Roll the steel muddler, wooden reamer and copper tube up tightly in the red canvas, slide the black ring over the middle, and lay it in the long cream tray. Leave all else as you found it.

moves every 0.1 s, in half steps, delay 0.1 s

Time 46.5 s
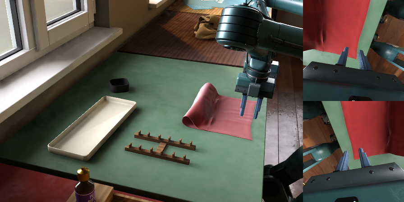C527 R588638533496600501406496533031e599564605 L576638497497600501595504468030e543551439

R500540500 L508540497e495520516
R500546500 L509546497e493530517
R499542498 L507544496
R502534499 L504534499
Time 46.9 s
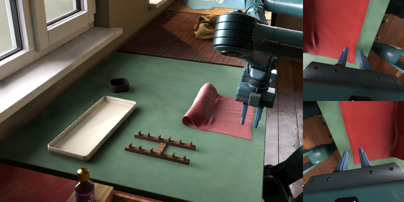C527 R588646533496600501405496532031e598569603 L578647496497600501594504467030e542556442

R500522500 L502522499
R498512501500500500494 L498512501500500500494
R496506501 L494510502
R489504504500500500485 L487510504501500502488
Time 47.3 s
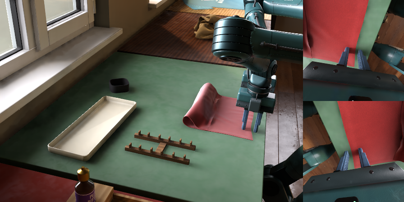C527 R589649532496600501405496532026e598571603 L579649496497600501594503467025e542558443

R483504506 L481510506
R487504504500500500492 L485510505500498500492
R487504506500500500493 L484510503500498500493
R489506506 L488510502
